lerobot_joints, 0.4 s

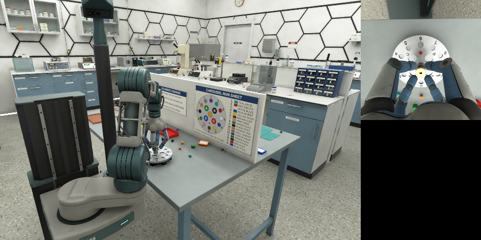R joints -59 -75 15 104 1 61 -1, -108 412 925, 0 1 -100, -69 72 0, 33, tips 0 -26 158, 26 0 157, 0 26 158, -26 0 158. Torso joints 536. Base. Camera 716 -127 1407, -72 61 -33, 65 76 2
{"j1.pos": -58.6, "j2.pos": -75.1, "j3.pos": 14.9, "j4.pos": 103.7, "j5.pos": 0.8, "j6.pos": 61.3, "j7.pos": -0.7, "grip.pos": 21, "thumb_x.pos": 0.0, "thumb_y.pos": -26.4, "thumb_z.pos": 157.7, "index_x.pos": 26.3, "index_y.pos": 0.0, "index_z.pos": 157.3, "middle_x.pos": 0.0, "middle_y.pos": 26.0, "middle_z.pos": 157.7, "ring_x.pos": -25.8, "ring_y.pos": 0.0, "ring_z.pos": 157.6, "t1.pos": 535.8, "forward.pos": 0.0, "left.pos": 0.0, "turn_left.pos": 0.0}

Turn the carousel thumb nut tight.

{"j1.pos": -57.0, "j2.pos": -76.9, "j3.pos": 16.1, "j4.pos": 102.2, "j5.pos": 0.7, "j6.pos": 61.8, "j7.pos": -56.1, "grip.pos": 21, "thumb_x.pos": 0.0, "thumb_y.pos": -26.3, "thumb_z.pos": 157.7, "index_x.pos": 26.4, "index_y.pos": 0.0, "index_z.pos": 157.3, "middle_x.pos": 0.0, "middle_y.pos": 25.8, "middle_z.pos": 157.7, "ring_x.pos": -26.5, "ring_y.pos": 0.0, "ring_z.pos": 157.7, "t1.pos": 535.8, "forward.pos": 0.0, "left.pos": 0.0, "turn_left.pos": 0.0}
